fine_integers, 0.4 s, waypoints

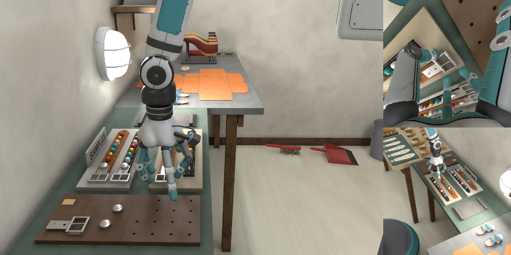R 500 229 25, 1 0 -100, 91 42 1, 53, tips 0 -35 146, 108 -35 133, 20 28 146, -20 28 146, -107 -35 134. Base. Camera 135 798 437, 41 -82 -40, -90 -44 -1
49956,22892,2527,16848,26459,48,5303,0,-3506,14640,10802,-3504,13329,2023,2766,14634,-2005,2773,14650,-10725,-3484,13385,0,0,0

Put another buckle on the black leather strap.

49890,22898,3241,16857,26461,47,5664,0,-3615,14701,11293,-3685,12914,2159,2971,14677,-2148,2957,14692,-11294,-3667,12983,-5,-24,-1
